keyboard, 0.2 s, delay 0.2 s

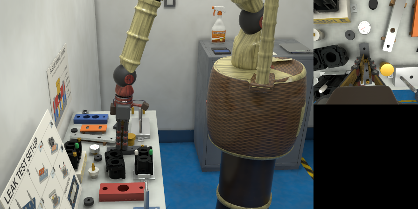R -132 719 1236, -8 100 0, -5 0 100, 10. Camera 1611, 0 41 91, 100 0 0

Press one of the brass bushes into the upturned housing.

> r10 s1 x10
